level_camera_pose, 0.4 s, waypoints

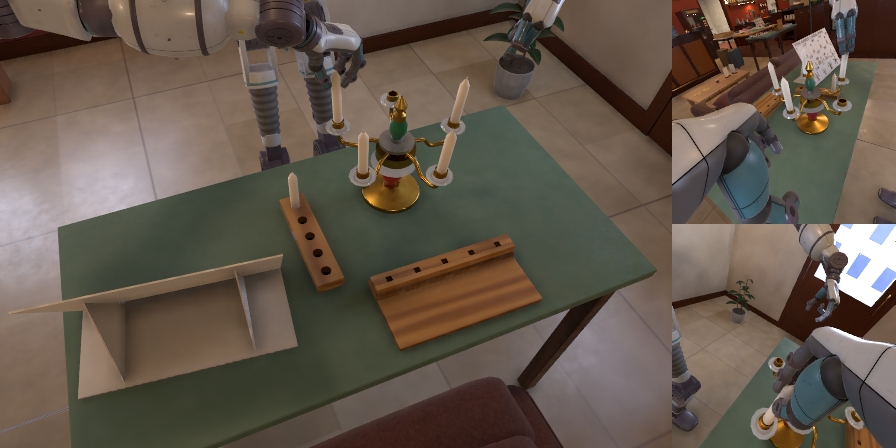R -4 639 886, 0 99 16, 87 -7 49, 10, tips 22 41 153, 33 68 154, 9 75 155. L 415 679 1071, -32 94 12, 35 0 94, 40, tips 22 -16 146, 22 -99 147, 8 -54 93. Base. Camera 941, 0 79 62, 100 0 0
R499660471500599516587493549010t500500500i500500500m500500500 L604670518468594512535500594040t500500500i500500500m500500500 B500500500

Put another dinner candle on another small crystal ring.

R499661471499599516587493549000t499511497i500498500m499491496 Li500500501
